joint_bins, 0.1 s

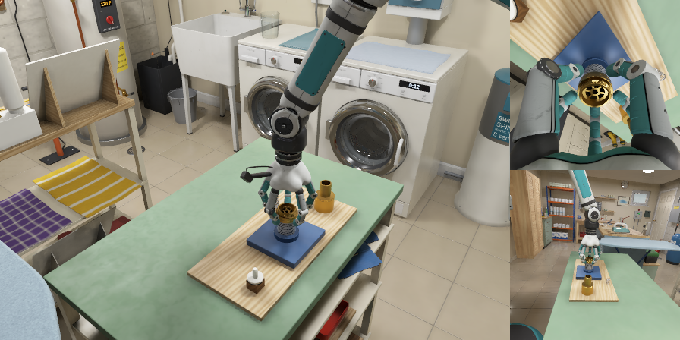R joints -5 54 101 0 26 109, 579 47 107, 0 0 -100, -24 -97 0, 63, tips 0 -40 147, 38 -12 147, 23 32 147, -23 32 146, -38 -12 147. Torso joints 862. Base. Camera 267 775 730, 40 -74 -54, -88 -47 -2

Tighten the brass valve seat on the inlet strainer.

128 128 128 126 128 90 102 128 128 128 128 128 128 128 128 128 128 128 128 128 128 128 128 128 128 128
